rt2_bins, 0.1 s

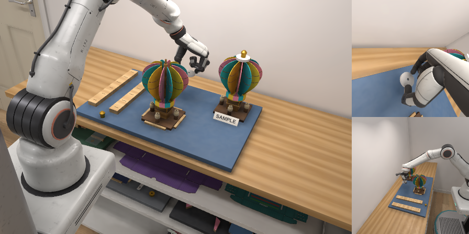R 754 -174 974, -7 3 -100, 53 -84 -6, 24, tips 24 34 155, 24 95 156, 9 63 94, -14 60 84, -31 58 76. Base. Camera -405 -441 1613, 78 21 -59, 30 -95 5

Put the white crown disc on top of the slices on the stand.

0 120 129 143 130 131 150 237 128 129 127 128 128 128 128 128 127 128 128 128 128 128 128 128 128 128
